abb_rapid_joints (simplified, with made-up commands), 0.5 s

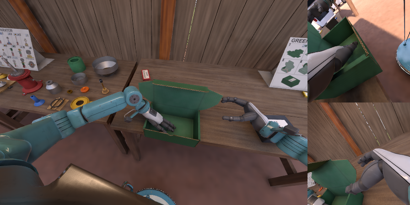R joints 52 57 -69 92 2 22 138, 535 -155 937, -3 98 -20, 100 4 6, 78, tips 15 0 125, 21 93 126, 4 93 125. L joints 40 37 -49 101 68 -70 -33, 424 128 780, -9 7 -99, -22 97 8, 30, tips 56 -104 74, 27 -144 97, 4 -154 102. Torso joints 283. Base. Head 20 50. Camera 149 26 1334, 61 22 -76, 34 -94 0
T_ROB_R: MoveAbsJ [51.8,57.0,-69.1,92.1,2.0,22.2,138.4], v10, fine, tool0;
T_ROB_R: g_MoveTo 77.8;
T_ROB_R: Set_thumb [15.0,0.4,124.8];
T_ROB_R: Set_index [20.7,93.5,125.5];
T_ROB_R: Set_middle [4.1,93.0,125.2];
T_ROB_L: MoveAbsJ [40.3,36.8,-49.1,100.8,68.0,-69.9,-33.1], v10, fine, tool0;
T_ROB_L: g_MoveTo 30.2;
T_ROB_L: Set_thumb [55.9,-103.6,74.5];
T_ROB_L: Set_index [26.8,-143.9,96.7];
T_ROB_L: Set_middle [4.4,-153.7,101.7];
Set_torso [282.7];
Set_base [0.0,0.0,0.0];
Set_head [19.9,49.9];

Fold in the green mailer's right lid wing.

T_ROB_R: MoveAbsJ [57.0,56.6,-79.4,104.1,1.6,4.1,149.5], v150, fine, tool0;
T_ROB_R: g_MoveTo 77.6;
T_ROB_R: Set_thumb [15.2,0.5,124.8];
T_ROB_R: Set_index [20.6,93.7,125.5];
T_ROB_R: Set_middle [4.1,93.2,125.2];
T_ROB_L: MoveAbsJ [41.5,35.5,-51.2,99.1,65.3,-72.9,-30.7], v20, fine, tool0;
T_ROB_L: g_MoveTo 15.3;
T_ROB_L: Set_thumb [55.9,-103.7,74.4];
T_ROB_L: Set_index [26.6,-143.3,96.6];
T_ROB_L: Set_middle [1.3,-129.1,122.0];
Set_base [0.0,-0.1,0.0];
